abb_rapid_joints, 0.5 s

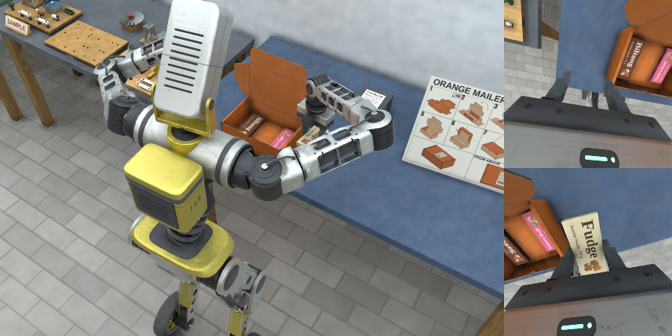R joints 104 40 -111 102 98 -76 68, 446 -173 142, 0 0 -100, -17 -99 0, 51. L joints 64 53 -52 111 73 -103 46, 448 249 189, 18 -1 -98, -6 -100 0, 62. Torso joints 415. Base. Camera -628 -593 1285, 56 34 -75, 51 -86 -1
T_ROB_R: MoveAbsJ [103.8,40.4,-111.5,101.9,98.2,-76.0,68.2], vmax, fine, tool0;
T_ROB_R: g_MoveTo 51.1;
T_ROB_L: MoveAbsJ [64.2,53.2,-52.5,111.3,73.4,-103.5,45.6], vmax, fine, tool0;
T_ROB_L: g_MoveTo 62.0;
Set_torso [415.3];
Set_base [0.0,0.0,0.0];

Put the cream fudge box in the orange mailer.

T_ROB_R: MoveAbsJ [100.3,18.6,-108.2,88.9,100.2,-75.7,74.4], vmax, fine, tool0;
T_ROB_R: g_MoveTo 41.2;
T_ROB_L: MoveAbsJ [64.2,53.3,-52.4,111.3,73.5,-103.4,45.6], vmax, fine, tool0;
